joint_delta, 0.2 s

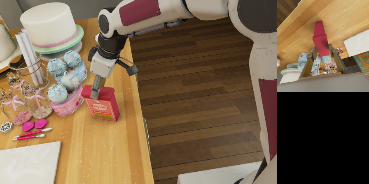R joints -42 17 100 16 42 -37, 414 422 157, 16 39 -90, -93 37 -1, 45. Camera -108 296 624, 71 -2 -70, -12 -99 -10

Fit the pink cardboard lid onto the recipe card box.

R500495500499500501490
